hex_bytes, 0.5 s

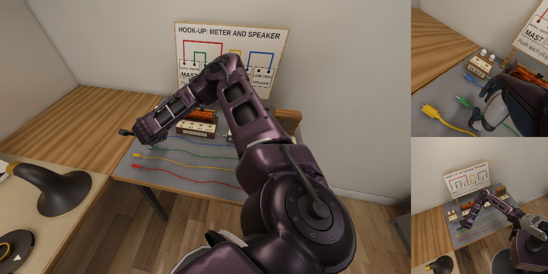R -208 505 409, -26 97 -1, 16 5 99, 13, tips 14 20 90, 15 56 91, 6 37 62, -9 34 55, -18 33 50. Base. Head -46 49. Camera 556, 0 75 66, 100 0 0

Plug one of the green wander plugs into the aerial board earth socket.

8018088257FC807810D6B80080C7FF7F381A8018037FF80D800800800800800800800800800800800
